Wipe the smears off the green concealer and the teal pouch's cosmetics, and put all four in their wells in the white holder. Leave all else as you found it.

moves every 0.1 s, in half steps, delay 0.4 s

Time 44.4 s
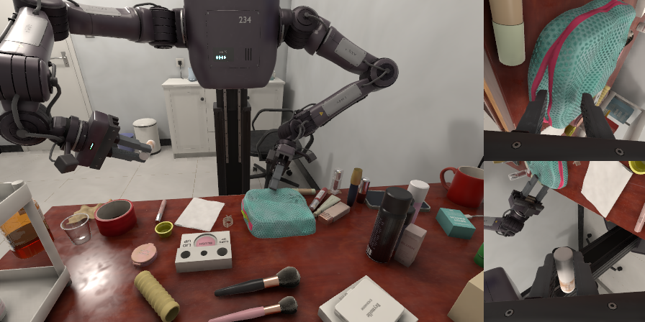C527 R445560377570552550443582494019e386486411 L522597392466556424507421439040e614527460

L509480520
L519456538
L518436536500502500500
L509424525500504496500
L491442508500514479500
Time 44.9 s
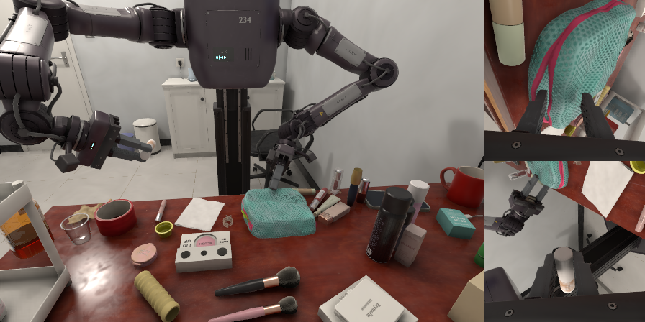C527 R446560377570552550443582494019e386486411 L522596393466556424507421439040e614527460

L471470493499526462500
L462492485499536450500e487508448
L457504485499544445500e482508435
L460508486499544450500
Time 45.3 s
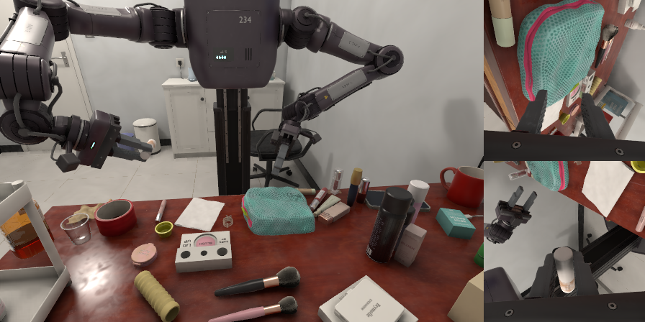C527 R446559377570552550443582494019e386486411 L525582399466557425502421438040e619518467

L465508490502538458500
L468506493503538460500
L468508493504540461500
L470510492505540463500
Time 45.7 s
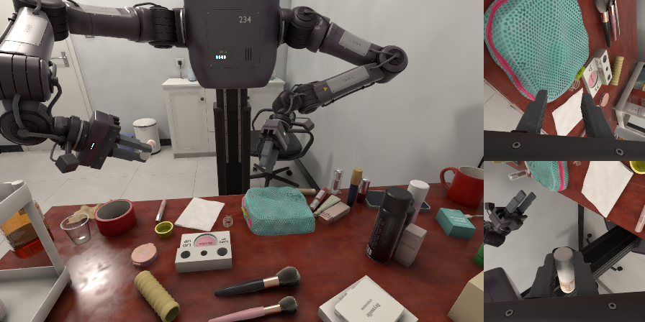C527 R446560377570552550443582494019e386486411 L517581396469567433461427444040e617518457

L466512489505544460500
L458510487508552457500e408516405
L447512484515554457500e394484389
L439514481522548462500e385448385
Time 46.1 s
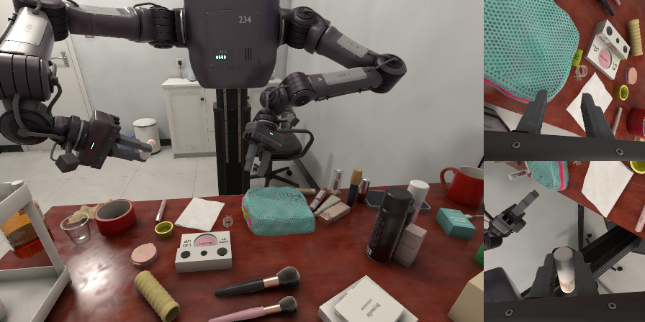C527 R446560377570552550443582494019e385486411 L508583393473578443423448464040e608523443

L430514477529542466500e374426394
L421512473535536469500e360418414
L419510474538530474500e357426441
L427508477536522482500e361436465
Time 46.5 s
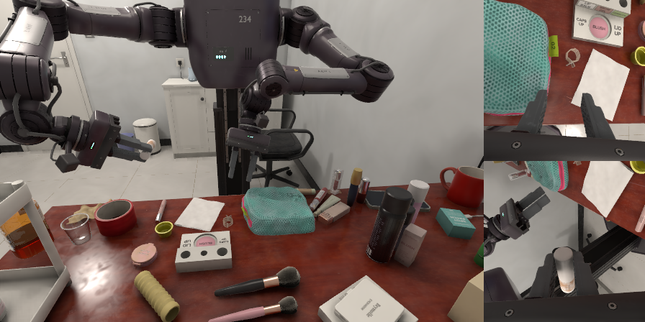C527 R446560377570552550443582494019e385486411 L497585389480589459403476495040e589525423

L435508479532518484500e364448487
L458502487520512491500e405468498
L485498497
L501498502501500502500
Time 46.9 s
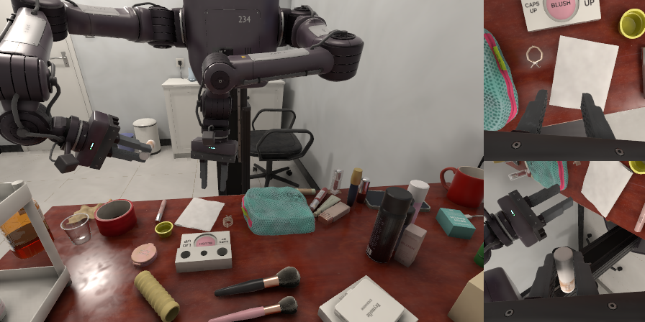C527 R445560377570552550443582494019e385486411 L482588383493598484401496516040e558509404

hold
hold
L502532503e489504501
L503564505e484514504
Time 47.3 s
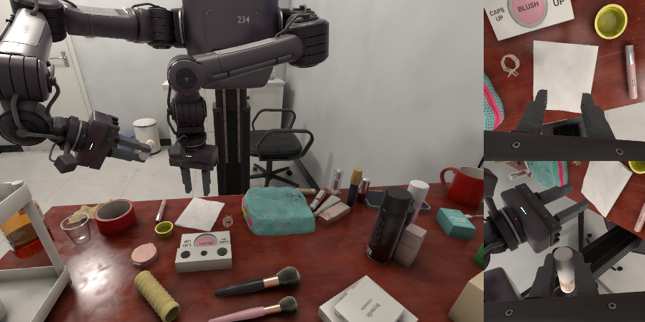C527 R445560377570552550443582494019e385486412 L472589380500600500403500524040e539501403

L505568504
L505558504
L504542503
L503524501
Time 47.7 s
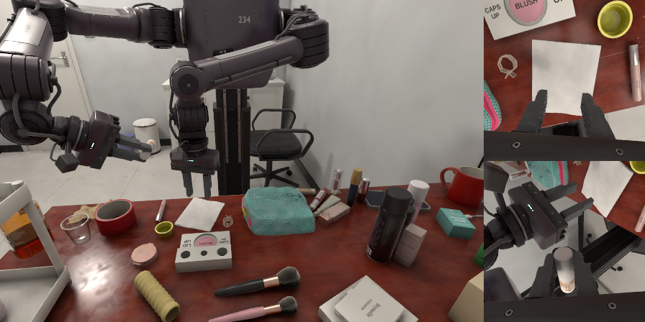C527 R445560377570552550443582494019e385486412 L472594380500600501403500524040e539501403

hold
L502502503
L502504503500500500490
L502502503500500500490
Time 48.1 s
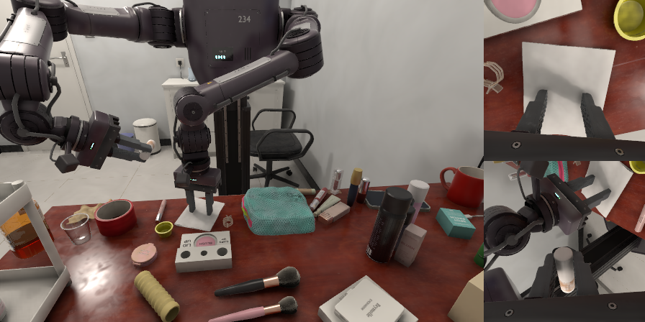C527 R446560377570552550443582494019e385486412 L473606380500600501403500524040e536507404

L502502503500500500490
hold
hold
L502502503501500502490
L502502503501500502490
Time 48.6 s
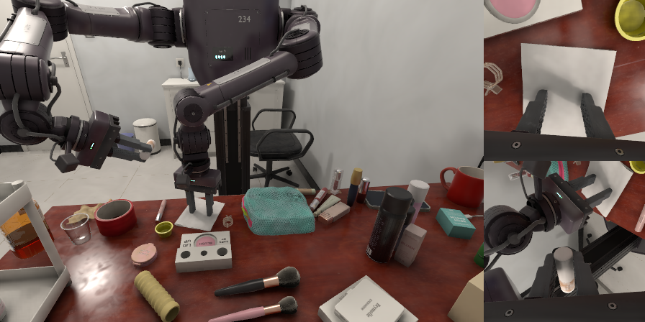C527 R445560377570552550443582494019e385486411 L473606380500600500403500524040e536507405

L502502503500500500490
hold
hold
L502502503500500500490
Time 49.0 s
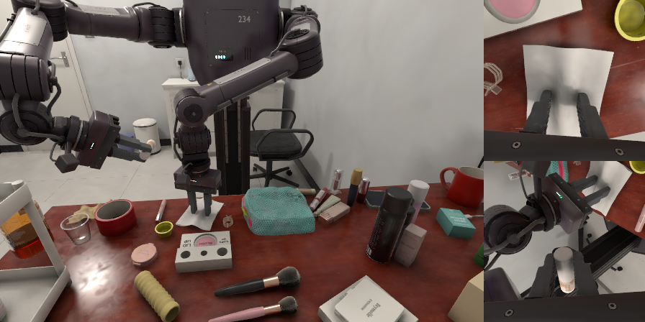C527 R445560377570552550443582494019e385486411 L473606380500600500403500525030e536507404

L502502503500500500490
L504504503500498500495
L504504503500498500495
L504502503500500500495
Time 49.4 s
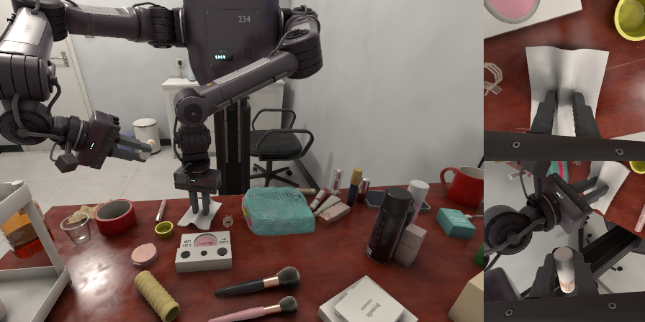C527 R445560377570552550443582494019e385486411 L473606380500600500403500525014e536507404

hold
hold
L504504503
hold
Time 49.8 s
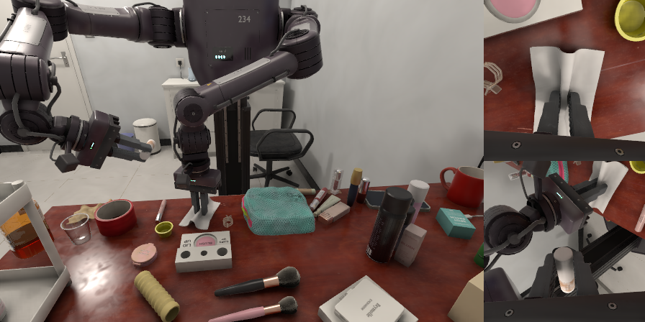C527 R445559377570552550443582494019e385486411 L473606380500600500403500524011e536507404

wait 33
L504466503
L505430504
L507412505499498503500e520446487
L511410508e522426490
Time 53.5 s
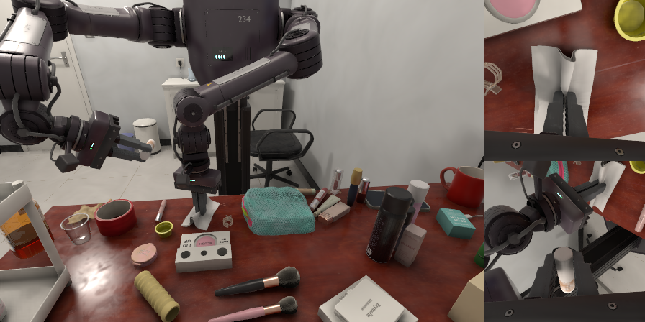C527 R445560377570552550443582494019e385486411 L473606380500600500403500524003e536507404

L521410513500494504500e533410493
R509496504501500497500 L532410521499490507500e548402500
R548488508502500487500e504508495 L544410526500488509500e567416508
R589476512503498477500 L548410528501486511500e576442513
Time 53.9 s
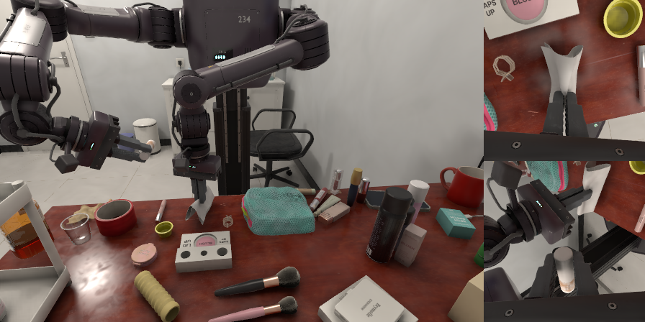C527 R445560377570552550443582494019e385486412 L473594381499600500403499524003e540500403

R607470516503500473500 L549410530501484511500e583458518
R607472516504500470500 L548410528501486511500e577446528
R604470513503502469500 L545410527501486511500e572444535
R606470514503502469500 L546408529501486511500
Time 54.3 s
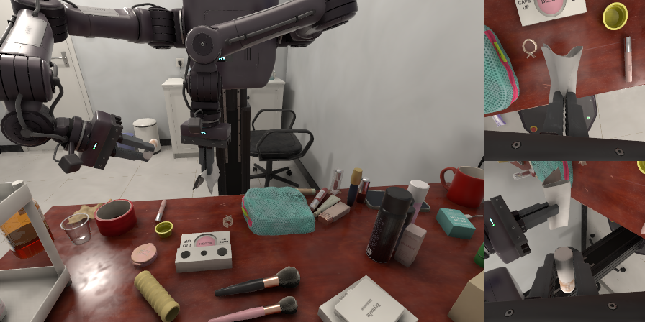C527 R450559377572548550447584495019e385487412 L480574384494600499402495517003e552480402

R606470514503502469500 L548408528503486510500e574458546
R606470514504502470500 L548410528503486510500e567452554
R605470512502504471500 L548408528504486511500e567464559
R598472511502504471500 L544414526503486510500e562472557
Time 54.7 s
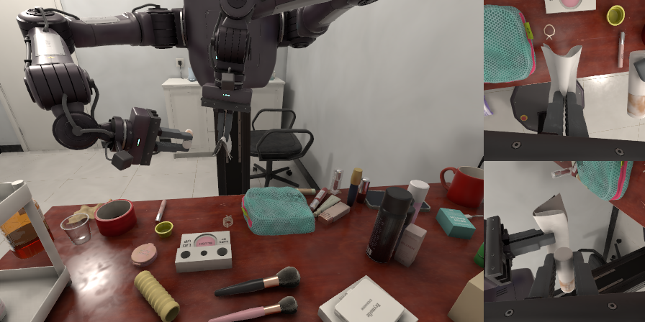C527 R473552380580530552466594497019e385497412 L490554390486599498401486506003e570468408

R561482507501502481500 L528448517501492506500e534482536
L508484507
R500498500
L496500500
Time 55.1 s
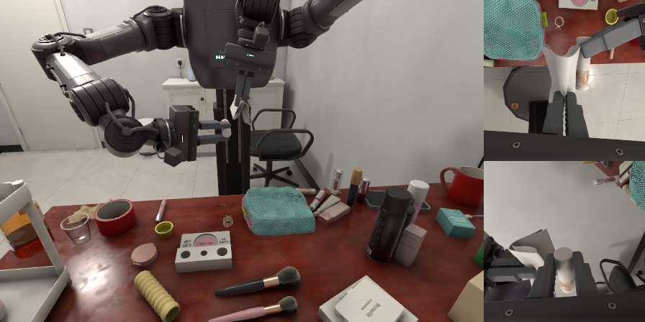C527 R496546382585511552488599499019e391511410 L501533396478598498403478495003e587459420

hold
hold
R503500505
hold
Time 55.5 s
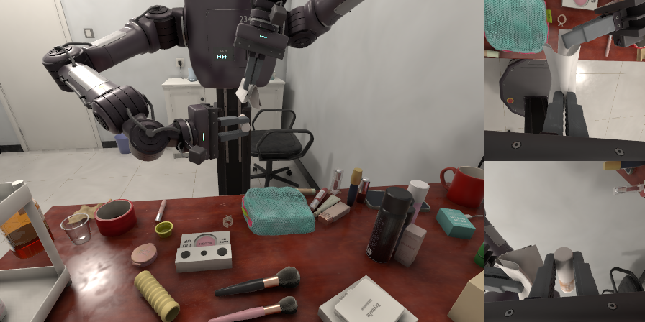C527 R504544382586503551496600500019e394515409 L504527398475597498404475491003e592456425

hold
hold
R499498503500502500500 L495526503
R498496501500504500500 L489554501
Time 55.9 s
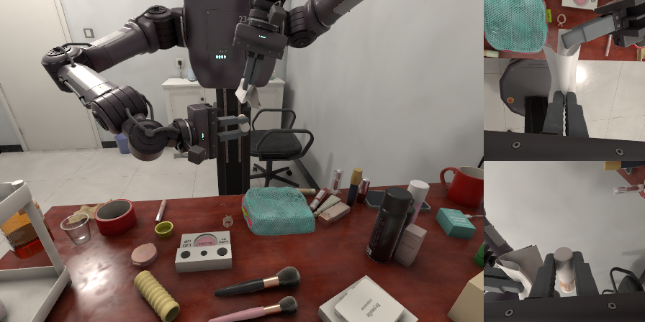C527 R504544383586503551496600499019e394515409 L504527398476597498403475491003e591456425

R498498501 L489556501
L492546502
L495536503
L498524497
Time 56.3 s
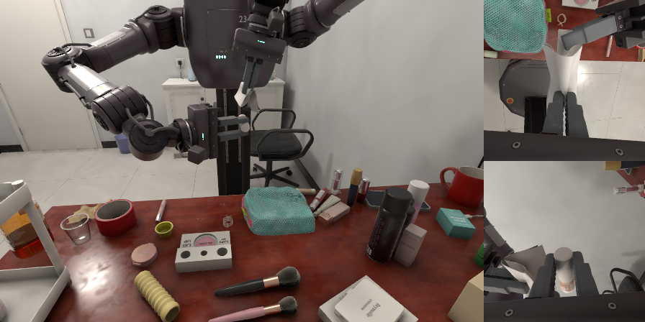C527 R504544383586503550497600499019e394516409 L503531398476597498403475491003e591457424

L502510467
L506502446e486498492
L507492487
L501484538
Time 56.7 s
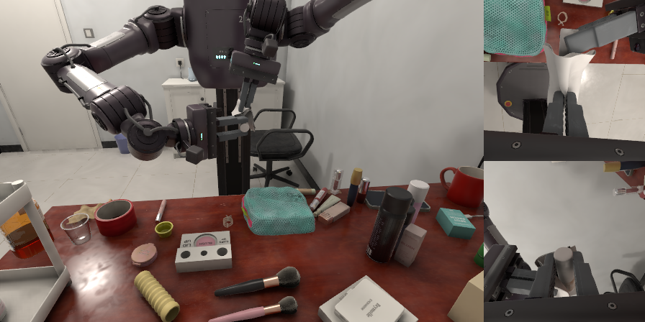C527 R504544383587503550497600500019e393516410 L502541397476597498403476491003e589462420

L492492543
L484504516
L476508486
L472506467
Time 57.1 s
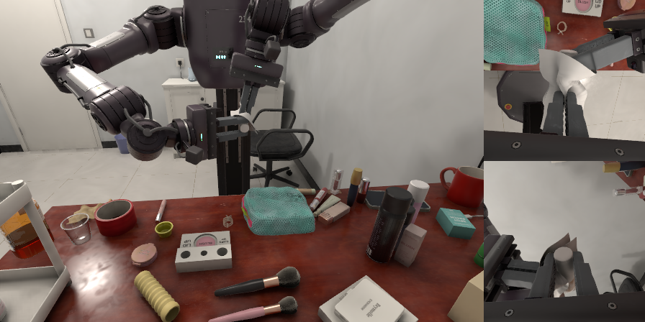C527 R503544382587503550497600500019e393516410 L502541393476597498403476491003e588462419

L483512461
L492520470
L489512513
L483502555
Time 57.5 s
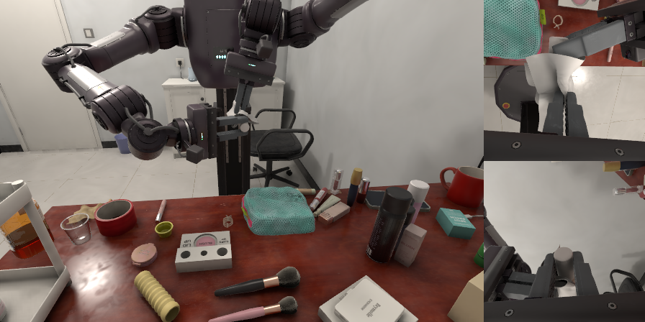C527 R503544383587504550496600499019e393516410 L498541394476597498403475491003e586462418

L495498549
L512502514e508498507
L516502468e502498503
L513500445
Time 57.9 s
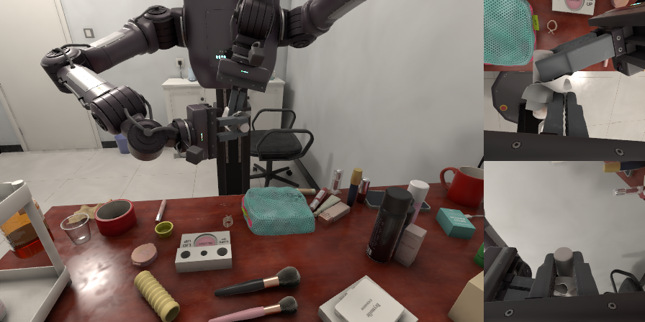C527 R504544382587503550497600500019e393516410 L494543393476597498403476491003e582463415

L496498489
L483496544
L492498548
R501498506500500500500 L512500516
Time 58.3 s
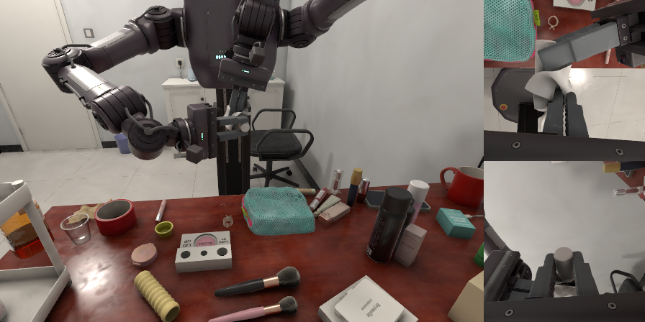C527 R504544383587503549496600499019e393516410 L496544392475597498404475491003e583463416

L516502468
L512502443
L496498489
R498496505 L482496542e490492499
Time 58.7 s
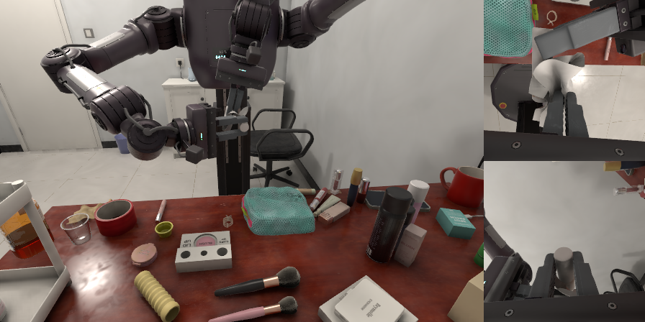C527 R503544383587503550497600500019e393516410 L494543397476597497403476491003e582463415

L492498548
L512500516
L519502469
L513502442
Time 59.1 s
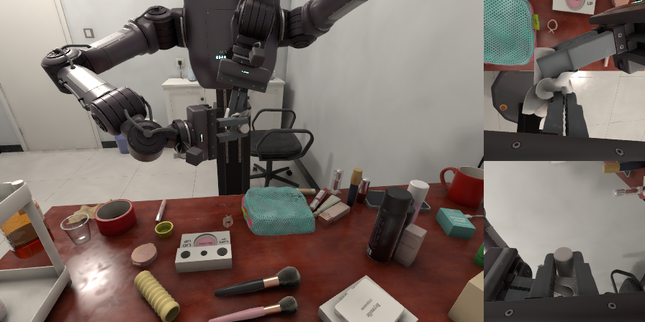C527 R504544382587503550497600500019e393516410 L494544393476597498403475491003e582463415

L495500487
L482496542
R499496507 L492496548
L513500518
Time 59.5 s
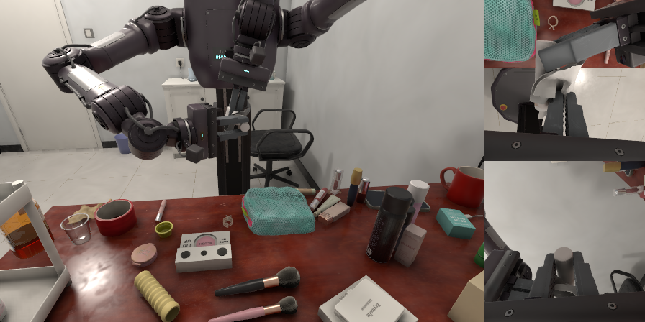C527 R504544383587503549496600500019e393516410 L496544392475597498404475491003e583463416

L519502469
L513500442
L505482481
L501468534e505478513
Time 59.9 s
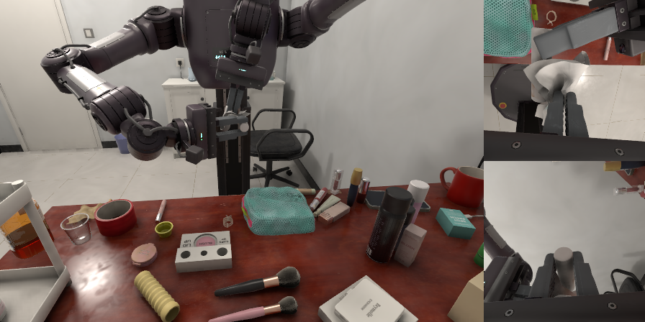C527 R503544383587503550497600500019e393516410 L494543397476597498403476491003e582463415

L517484550
L538510531
L537514479
L521504447
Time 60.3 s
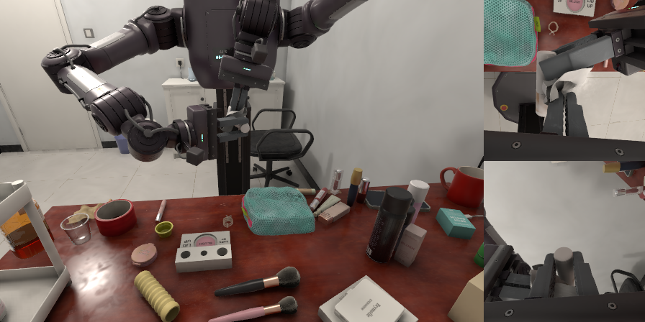C527 R504544382587503550497600500019e393516410 L496541391475597498404475491003e583463416

L506494490
L498488545
L495496549
L497510515499500503500
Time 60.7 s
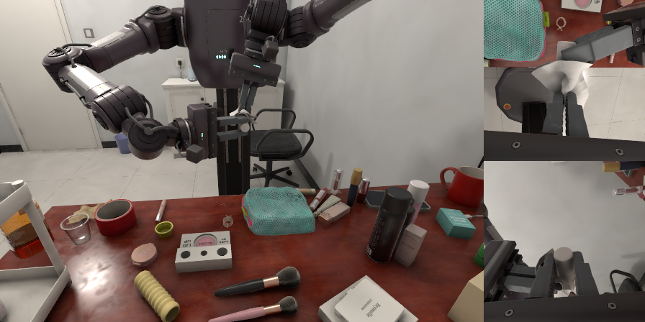C527 R504544383587504549496600499019e393516410 L502541393475597498404475491003e588463419

R501500502501500497500 L502512467500500516500
R502498499502500495500 L509506442499500531500
R504496500503500494500 L514496488495498537500
R503494505502500495500 L510488547494498538500e587546573
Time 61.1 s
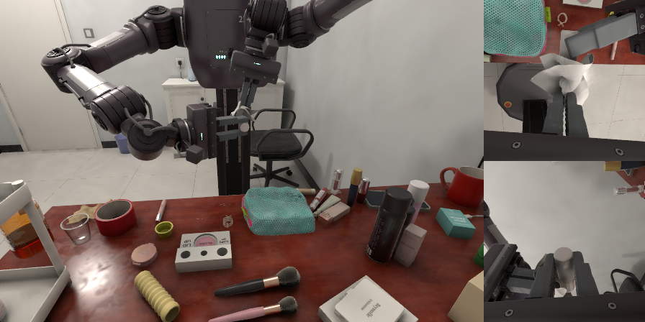C527 R503544383587503550497600500019e393516410 L502540398475597497404475491003e590462420

R500496509502500495500 L501496550494500538500e571548570
R498498505501500493500 L494510515496500539500
R499500498501500493500 L497512465496500539500
R501500497501500493500 L507506439496500539500
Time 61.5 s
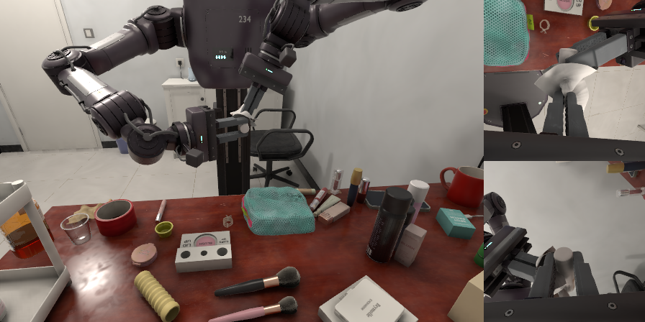C527 R504544382587500550500600501019e393517410 L503541393454589496412454491003e600471426

R500496500502500495500 L514500488495500537500
R500494504502500495500 L511496549495500537500
R500496509502500495500 L499498551494500538500
R499498507501500493500 L490506515494500538500
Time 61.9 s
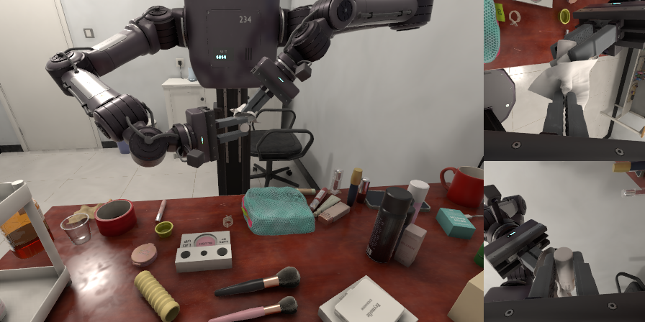C527 R504544383587496550505600500019e394518411 L503542393430571493429430493003e613482439

R497500499501500493500 L494510464496500539500
R498500497502500495500 L502508439498500538500
R502498499502500495500 L509504488495500537500
R503496505501500493500 L510500550495500537500
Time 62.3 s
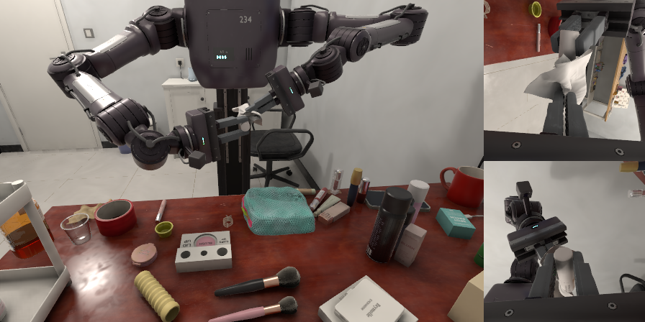C527 R504543383586492550509600501019e394520411 L504542398413548491452412496003e621491453

R500496509501500493500 L497500552496500539500e503524517
R499498507502500495500 L485502515495500537500e490528474
R499500498501502497500 L490504462497500523500e482526451
L502502437e484518459
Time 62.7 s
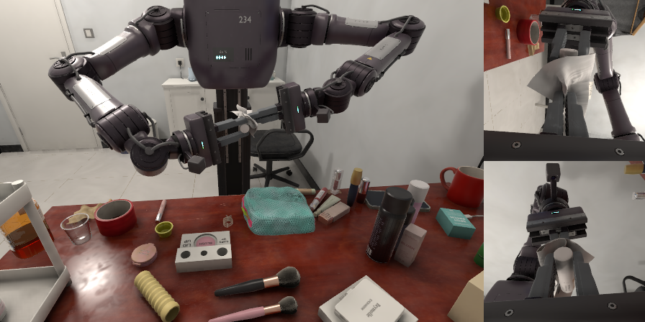C527 R504544382586487550514599502019e395521411 L505543393403521491479402498003e621498454

L506498490
R501498506 L508496551
L506496552
hold
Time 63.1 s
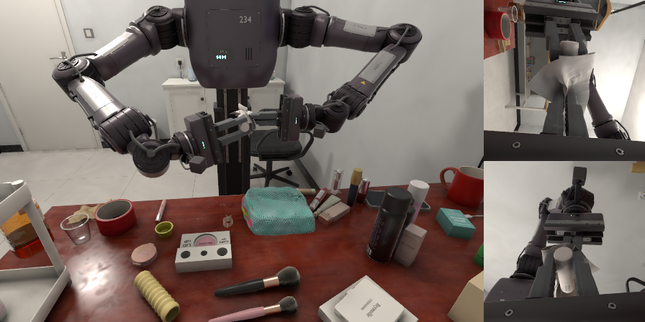C527 R503544382585484550517598502019e396523412 L504544393400499491501400500003e619503453

L500500500
hold
hold
hold
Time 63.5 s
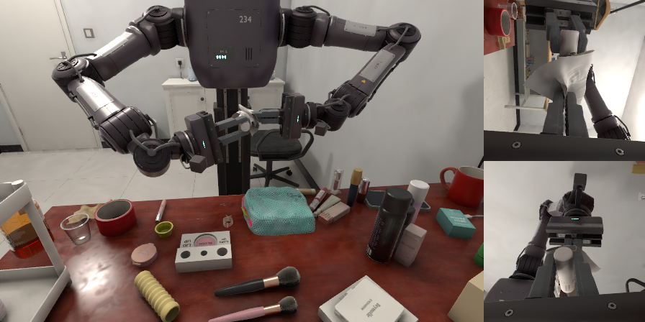C527 R504543383586484549517599502019e395523412 L506544398400500490500400500003e621502457

R498496505 L497498504
R497496504 L497498504
R497498502 L497498502
hold
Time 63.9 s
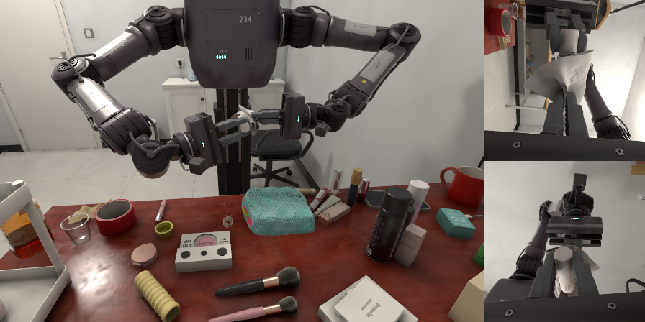C527 R504544382586484549517599502019e395523412 L506544398400500491500400500003e621502457

hold
L499500503
L495500503
R500500500499498498500 L486500499
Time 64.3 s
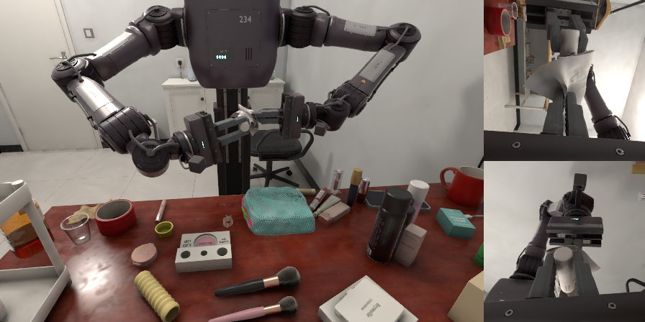C527 R503543383586484549517599502019e395523412 L506544398400500490500400500003e621502457

L486500478
L497500446
L505498465499500498500
L509496525
R501498506 L504498555
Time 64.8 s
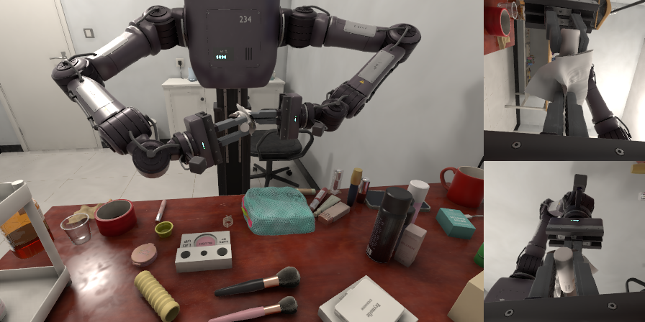C527 R503544383585484550518598502019e396522412 L504544397400500491500400500003e620503455

L490498535
L487498489
L496500443
L505500456
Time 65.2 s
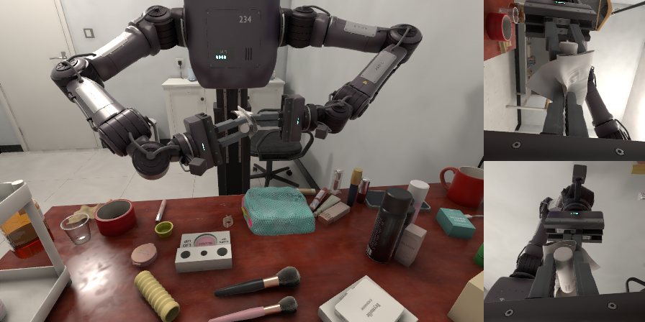C527 R504544382585484550518598502019e396522411 L505544395400500491500400500003e620503454

L510498517e505488509
L505500550e509490525
L493506532e500504504
L486518499e491510475
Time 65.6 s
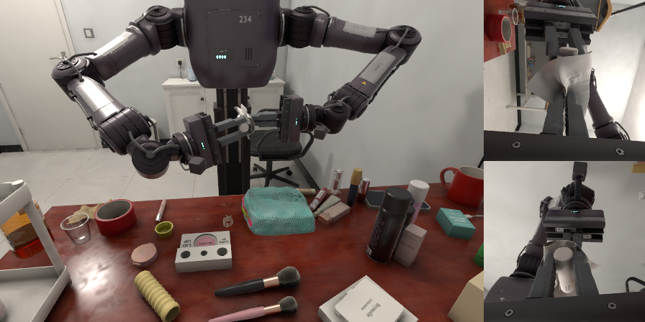C527 R503544382585484550518598502019e396522411 L504544391400500491500400500003e619504452

L488528475e485518465
R501500497500500500500 L487524464e483518461
L481510462
L480504488
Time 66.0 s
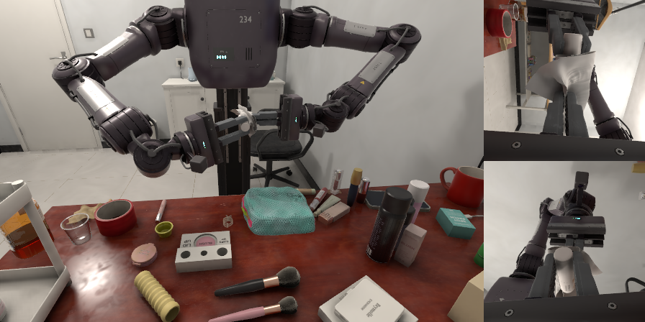C527 R504543383585484550518598501019e396522411 L505545397400500490500400501003e620503455

L485510538
L491506558
L498492533
L502486487
